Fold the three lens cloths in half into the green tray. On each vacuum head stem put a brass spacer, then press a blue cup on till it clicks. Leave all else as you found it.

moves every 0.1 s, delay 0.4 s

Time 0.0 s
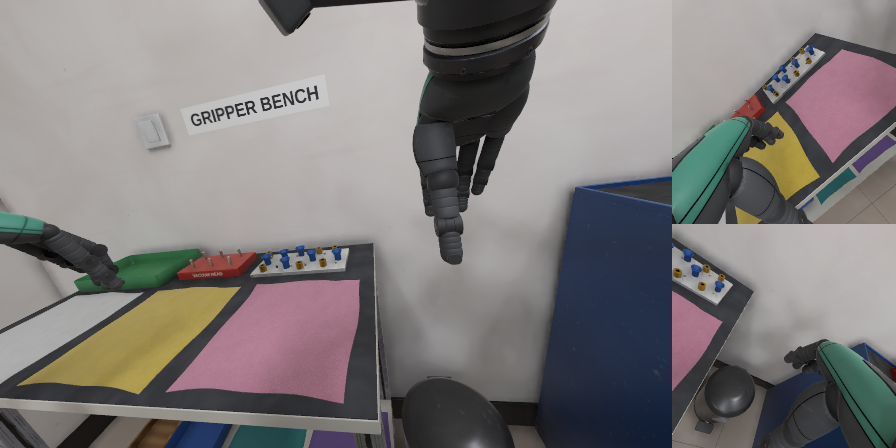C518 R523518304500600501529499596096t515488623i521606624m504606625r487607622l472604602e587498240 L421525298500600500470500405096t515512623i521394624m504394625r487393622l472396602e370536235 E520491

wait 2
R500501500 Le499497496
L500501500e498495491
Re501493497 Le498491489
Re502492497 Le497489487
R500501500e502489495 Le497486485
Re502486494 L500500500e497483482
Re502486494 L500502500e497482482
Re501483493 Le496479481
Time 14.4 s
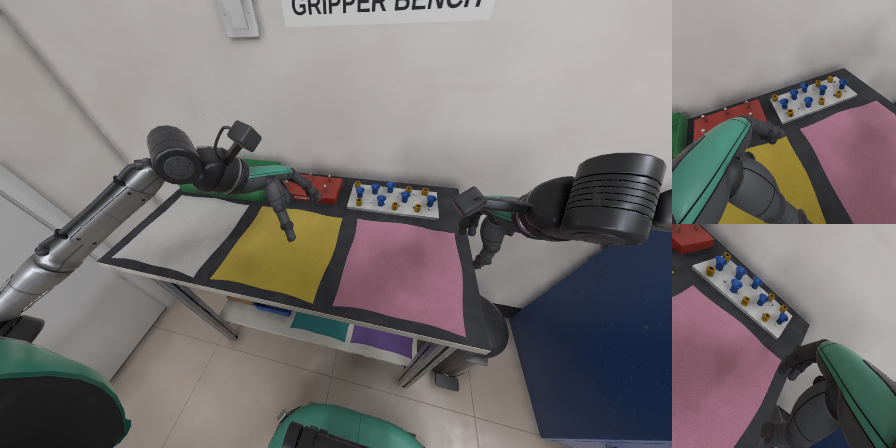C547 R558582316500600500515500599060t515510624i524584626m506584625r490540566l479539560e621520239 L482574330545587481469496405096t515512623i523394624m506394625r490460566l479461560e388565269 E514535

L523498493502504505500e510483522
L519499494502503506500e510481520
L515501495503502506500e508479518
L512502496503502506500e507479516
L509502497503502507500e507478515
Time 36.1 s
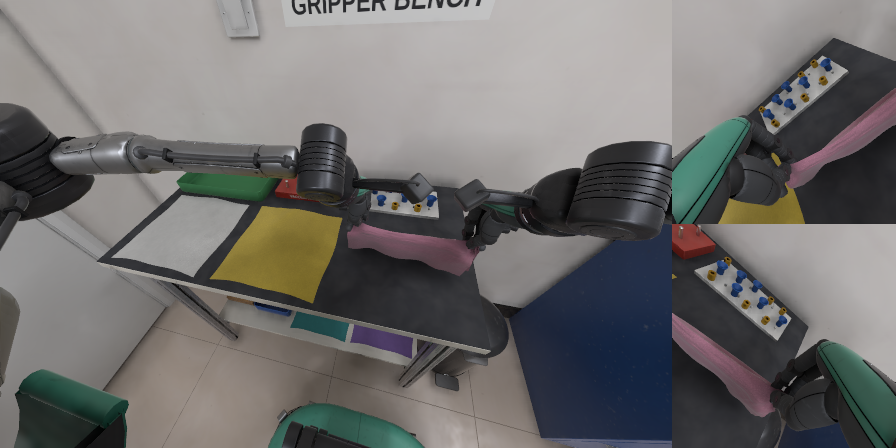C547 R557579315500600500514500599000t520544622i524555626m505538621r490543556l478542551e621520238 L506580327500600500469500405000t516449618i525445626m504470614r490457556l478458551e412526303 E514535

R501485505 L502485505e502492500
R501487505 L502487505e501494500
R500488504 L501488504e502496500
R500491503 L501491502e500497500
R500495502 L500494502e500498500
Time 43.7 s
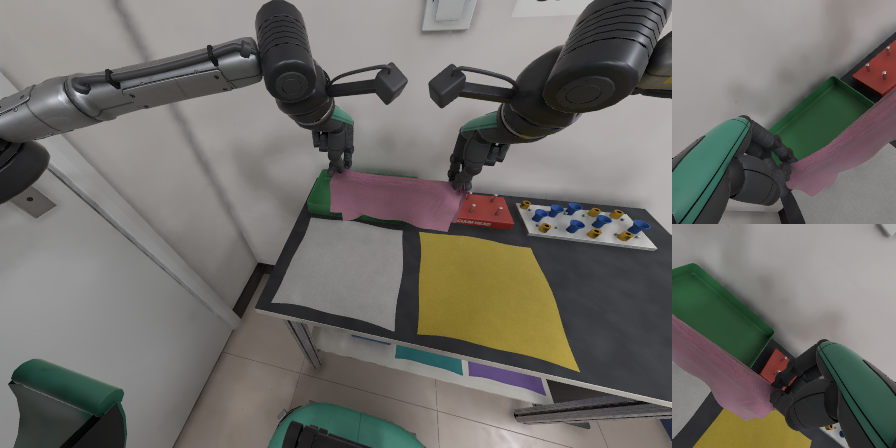C547 R548558331500600500513500599000t520544622i524555626m505538621r490543556l478542551e612511252 L498558343500600500470500405000t516449618i525445626m504470614r490457556l478458551e407520299 E514535

R486500523i493472486m499497497 L485501523e494499496
R486501523t502532479m500498499 L485501522
R501499500m500499500 L502499496
Rt504522485
R503500499500500500500t504517488
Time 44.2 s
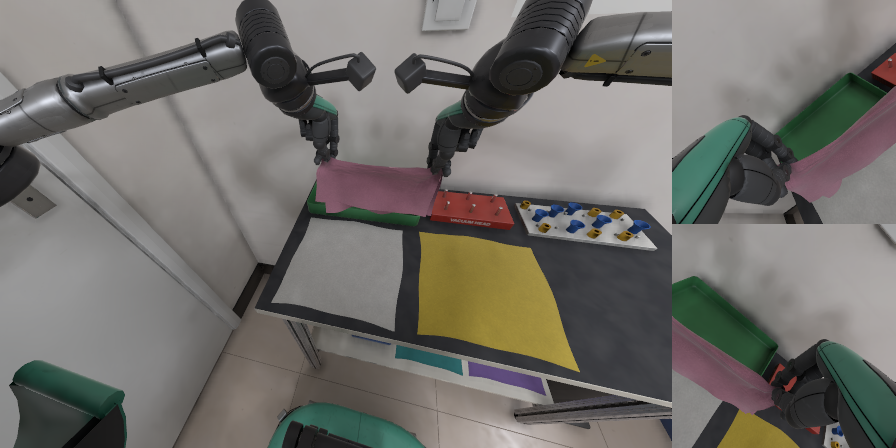C547 R542557342500600500513500599000t520547621i524558627m504530614r490543556l478542551e604510261 L491558353500600500469500405000t516449618i525445626m504470614r490457556l478458551e405521298 E514535

Ri492478489 L499500500
hold
hold
hold
R501499499
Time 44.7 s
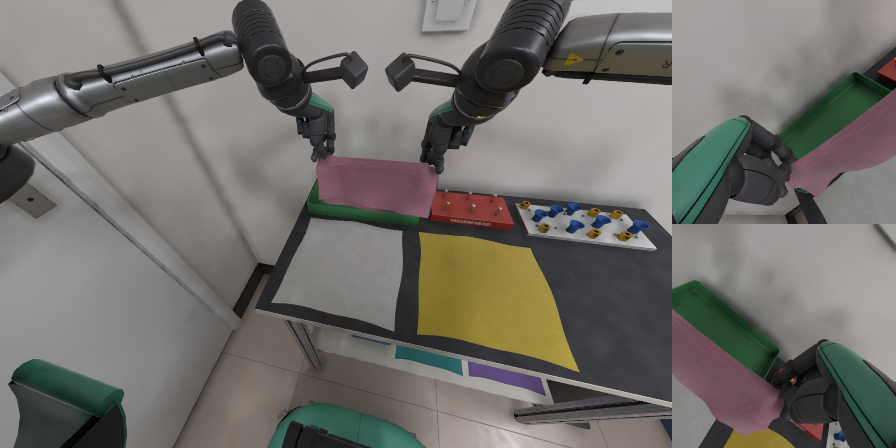C547 R540557343500600500513500599000t516560615i525552625m504530615r490543556l478542551e602510263 L490558354500600500469500405000t516449618i525445626m504470614r490457556l478458551e404520298 E514535

hold
hold
hold
hold
hold
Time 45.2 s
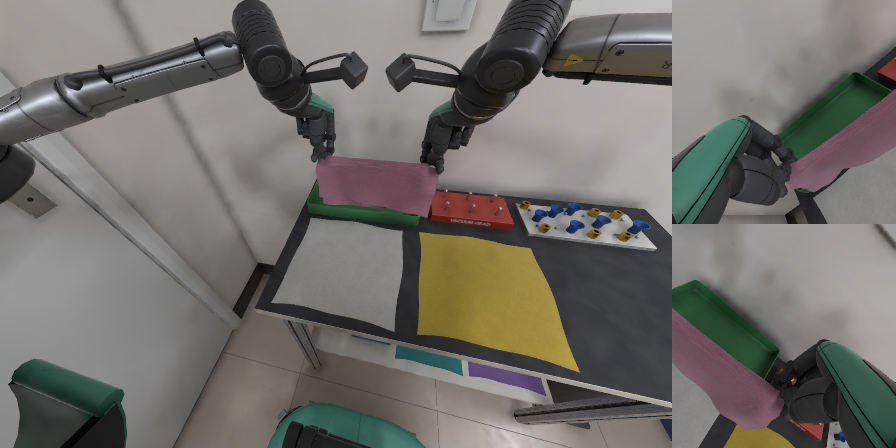C547 R540557343500600500513500599000t516560615i525552626m504530615r490543556l478542551e603510262 L490558354500600500469500405000t516449618i525445626m504470614r490457556l478458551e404520298 E514535

hold
hold
hold
hold
hold
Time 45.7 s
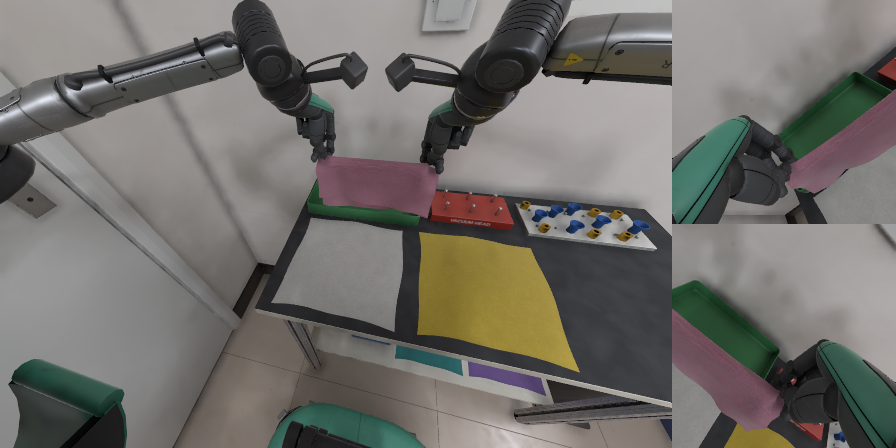C547 R540557343500600500513500599000t516560615i525552626m504530615r490543556l478542551e603510263 L490558354500600500469500405000t516449618i525445626m504470614r490457556l478458551e404520298 E514535

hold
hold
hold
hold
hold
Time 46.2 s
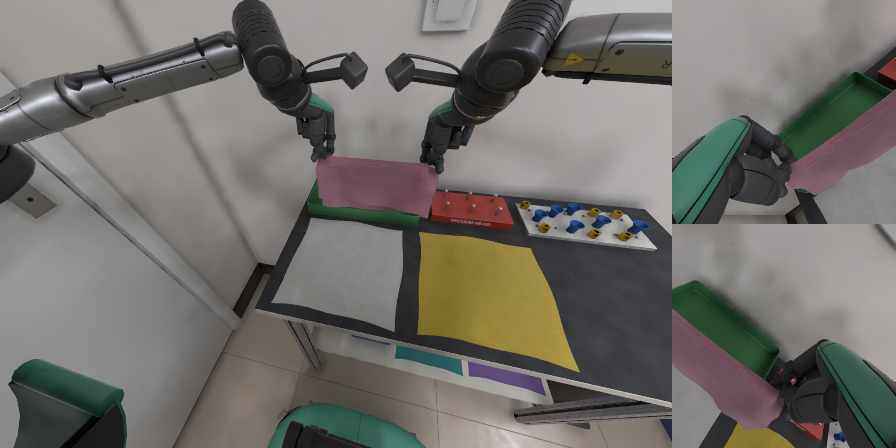C547 R540557343500600500513500599000t516560615i525552626m504530615r490543556l478542551e603510263 L490558354500600500469500405000t516449618i525445626m504470614r490457556l478458551e404520298 E514535

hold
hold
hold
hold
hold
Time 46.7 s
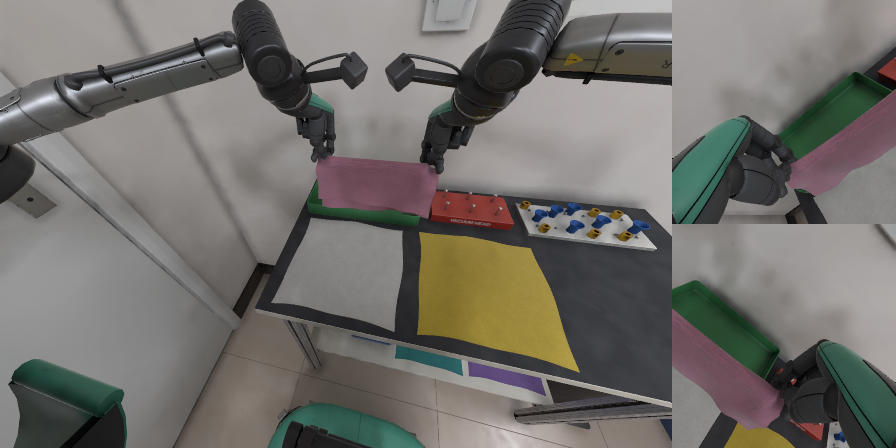C547 R540557343500600500513500599000t516560615i525552626m504530615r490543556l478542551e603510263 L490558354500600500469500405000t516449618i525445626m504470614r490457556l478458551e404520298 E514535

R500500501 L499499501500501500500
R499500502500499500500 L498499503500502500500
R499500503500498500500 L497500504500502500500
R498499503500498500500 L497500504500502500500
R498499504500498500500 L497500504500502500500
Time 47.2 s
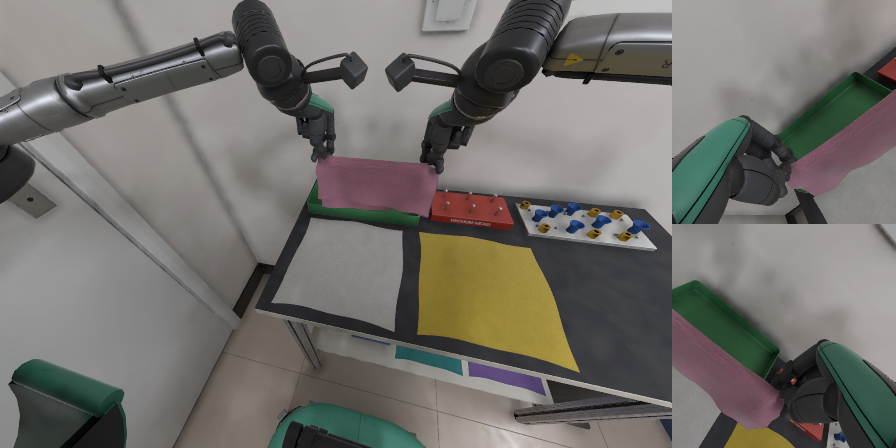C547 R540557343500600500513500599000t516560615i525552626m504530615r490543556l478542551e603510263 L490558354500600500469500405000t516449618i525445626m504470614r490457556l478458551e404520298 E514535

R498499504 L497500504500502500500
R498500504500499500500 L497500504
R497500505500499500500 L497500505500501500500
R497499506 L497500506
R498499506501499500500 L497500507
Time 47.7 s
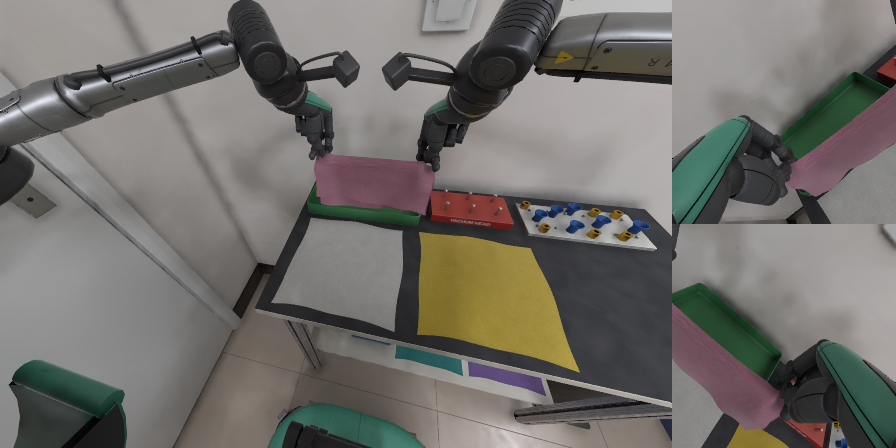C547 R539557345500600500510500599000t516560615i525552626m504530615r490543556l478542551e601510264 L489558356500600500466500406000t516449618i525445626m504470614r490457556l478458551e404521297 E514535

R497500506 L497500507
R497500508 L497500508
R497500509 L496501509
R496501509 L496501509
R497502510500500500500i492478488 L496502509
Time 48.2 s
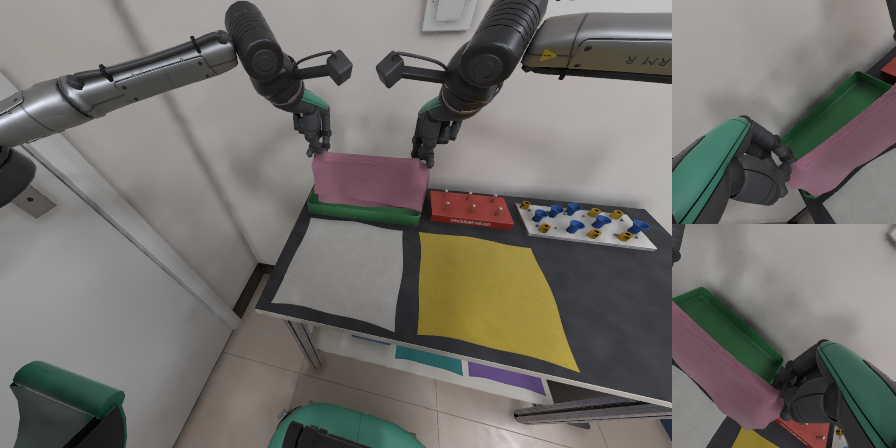C547 R537557348500600500509500600000t516560615i525552626m504530615r490543556l478542551e599510266 L487558360500600500465499406000t516449618i525445626m504470614r490457556l478458551e404521297 E514535

R498502510 L497502508
R498502508 L498503508
R499502507 L499504506
R500504506 L499506505
R500507505 L499508504
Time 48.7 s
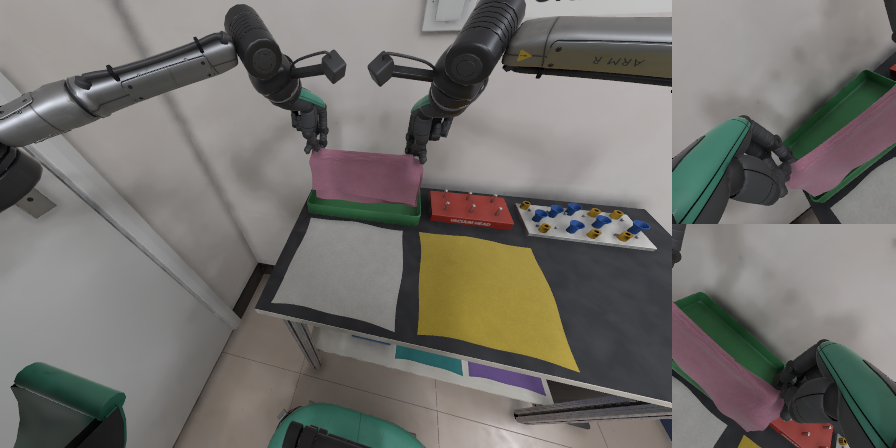C547 R535558353500600500509500600000t516560615i525551625m504530615r490543556l478542551e596511269 L486559365500600500464500407000t516449618i525445626m504470614r490457556l478458551e404522298 E514535

R500510504 L499510503
R501512503 L500512502
R501512503 L500512502
R501512503 L500512503
R501511503 L500511503
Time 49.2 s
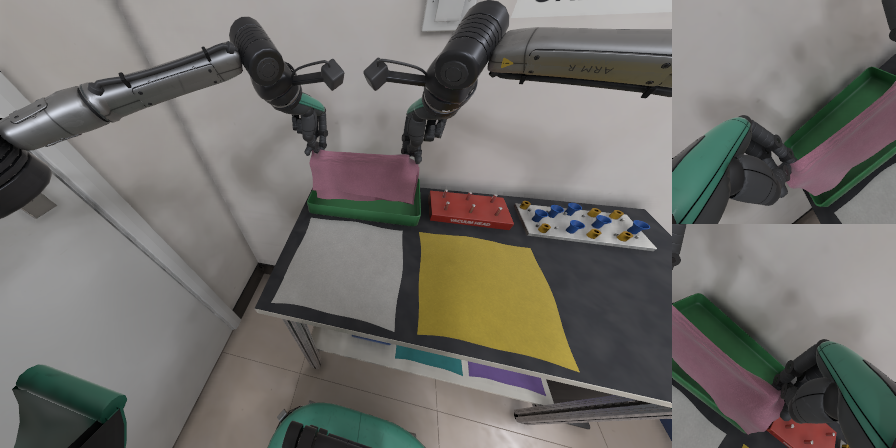C547 R535561357500600500509500600000t516560615i525551625m504530615r490543556l478542551e593512271 L485562368500600500465500406000t516449618i525445626m504470614r490457556l478458551e405523299 E514535

R501510502 L501510503
R501509502 L501509503
R501508503 L500508503
R501507504 L500507503e502498501
R501506504 L500505504e502498501
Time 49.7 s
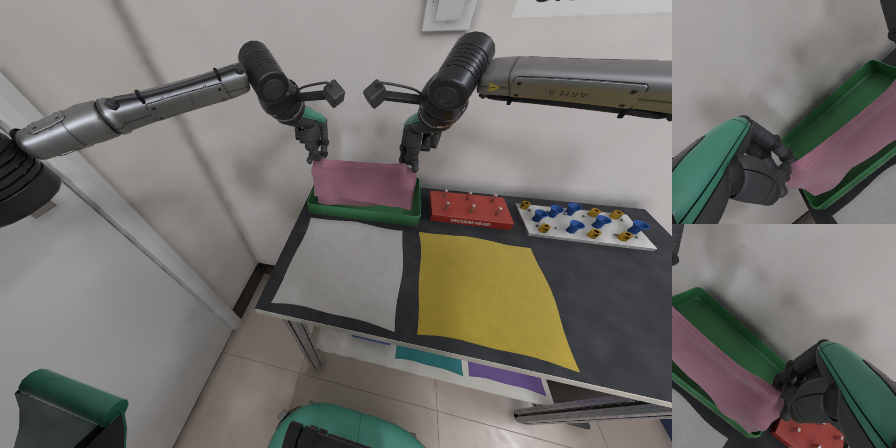C547 R535567359500600500509500600000t516560615i525551625m504530615r490543556l478542551e593515272 L485569369500600500465500406000t516449618i525445626m504470614r490457556l478458551e405526299 E514535

R502505504 L501504505
R502505504 L501505505
R502504505 L501503505
R502503505 L501503505
R501503505 L501502505
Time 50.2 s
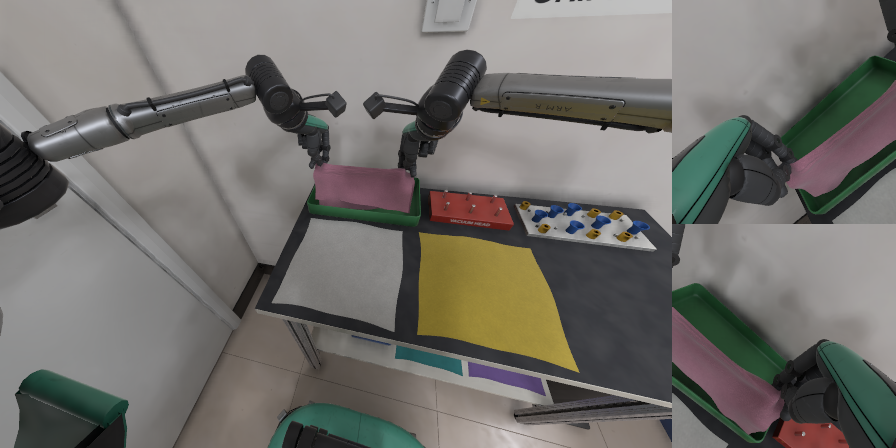C547 R535571361500600500509500600000t516560615i525550625m504530615r490543556l478542551e592517273 L486573371500600500465500407000t516449618i525445626m504470614r490457556l478458551e407526300 E514535

R501502505 L501502505
R501502504 L501502504
R502501504 L500502504
R502501505 L500501505
R502501505 L501501505
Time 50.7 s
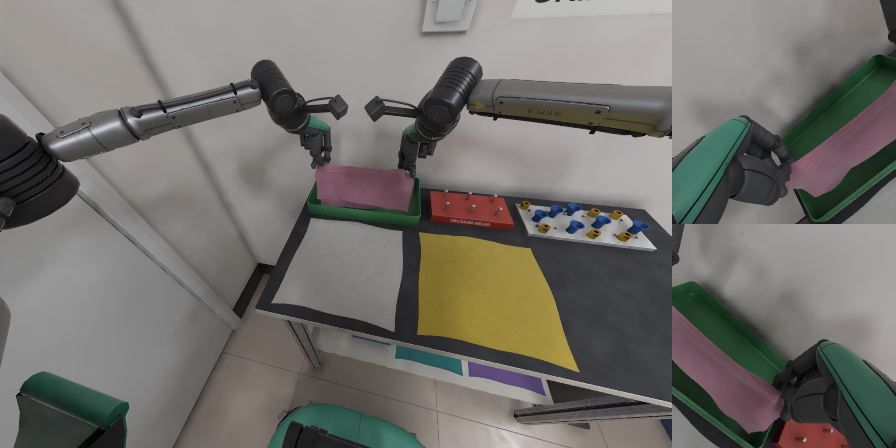C547 R536573364500600500509500600000t516560615i525550625m504530615r490543556l478542551e591519274 L487574374500600500465500407000t516449618i525445626m504470614r490457556l478458551e408527301 E514535

hold
hold
hold
hold
hold
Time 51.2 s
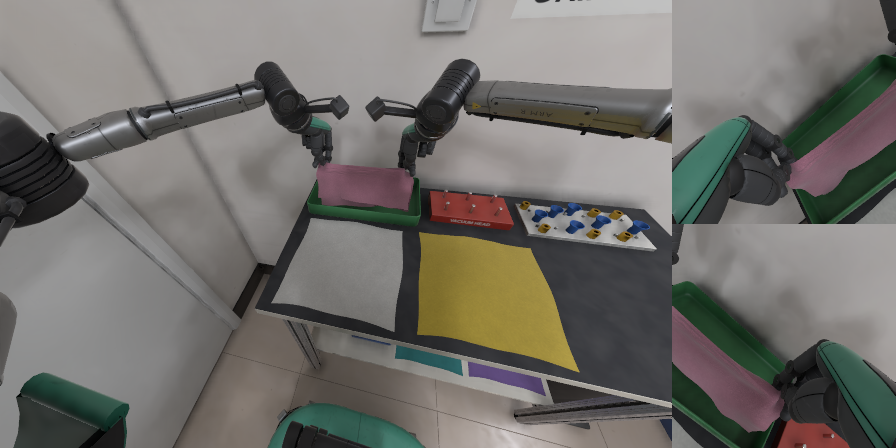C547 R537574366500600500509500600000t516560615i525550625m504530615r490543556l478542551e589520275 L487575376500600500465500406000t516449618i525445626m504470614r490457556l478458551e410528302 E514535

hold
hold
hold
hold
hold
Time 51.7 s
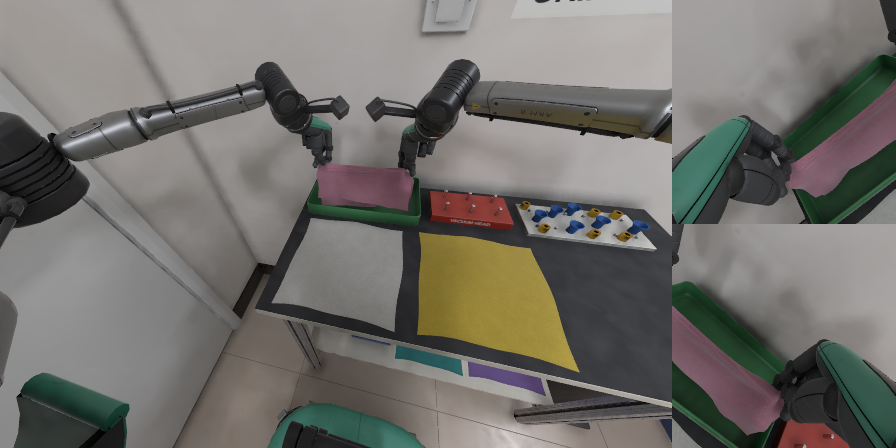C547 R537574366500600500509500600000t516560615i525550625m504530615r490543556l478542551e589520275 L487575376500600500465500406000t516449618i525445626m504470614r490457556l478458551e410528302 E514535

hold
hold
R500498499 L499498499
R499496498 L499496498
R499495497 L500494497
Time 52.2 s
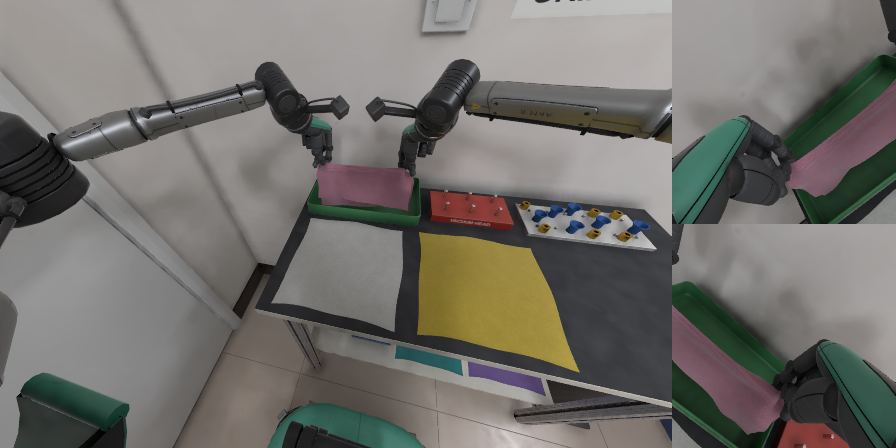C547 R537574366500600500509500600000t516560615i525550625m504530615r490543556l478542551e589520275 L487575376500600500465500406000t516449618i525445626m504470614r490457556l478458551e410528302 E514535

R499495497 L500495497
R499496496 L499496497
R499497496 L499497496501501500500
R499498495 L499497494
R498499493 L499498493
R498499491 L498499492
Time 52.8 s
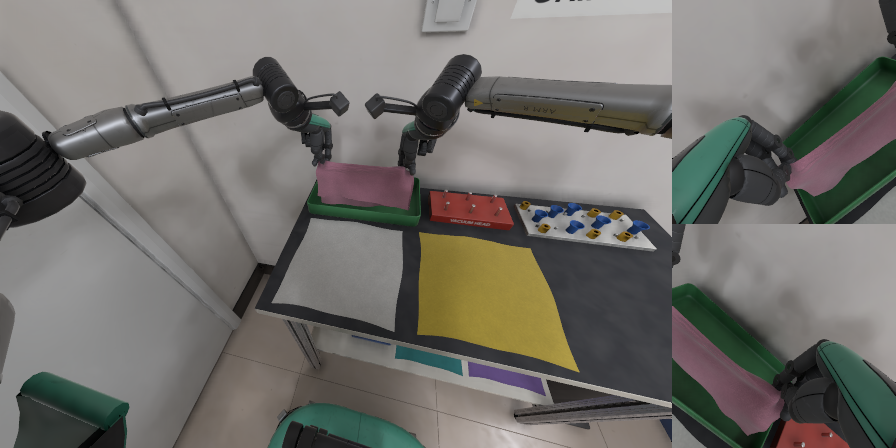C547 R536573365500600500509500600000t516560615i525550625m504530615r490543556l478542551e590519275 L487574375500600500465500406000t516449618i525445626m504470614r490457556l478458551e410527302 E514535

R498500491 L498500492
R499502494 L498501493
R500504496 L498503495
R500506499 L499506498
R500508501 L500509500
